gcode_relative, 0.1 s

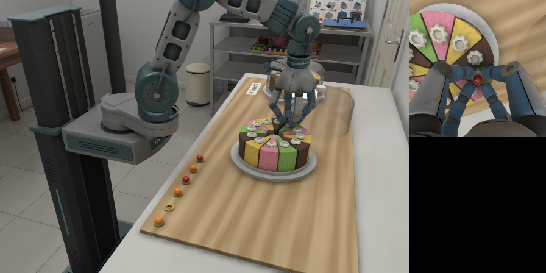R 556 101 120, 0 0 -100, 93 36 0, 25, tips 0 -22 158, 23 0 158, 0 22 158, -21 0 157. Base. Camera 622 -848 574, -29 82 -49, 94 33 0

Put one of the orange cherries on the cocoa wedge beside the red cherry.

G91 G1 X-3.4 Y-2.2 Z9.9 A0.0 B0.0 C0.0 S29.8
M100 (thumb) 0.0 -3.6 0.0
M100 (index) 3.8 0.0 0.0
M100 (middle) 0.0 3.9 0.1
M100 (ring) -5.1 0.0 0.0
